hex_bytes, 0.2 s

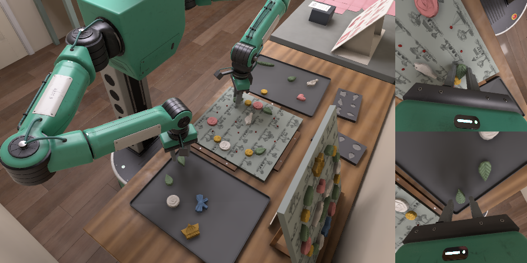R -61 769 523, 0 100 0, -92 0 -39, 38. L 159 761 797, 0 100 0, -14 0 99, 25. Base. Camera 810, 0 77 63, 100 0 0

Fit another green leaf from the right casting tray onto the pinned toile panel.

7FA7F2800800800800A6E800800800800800800FEF800800800
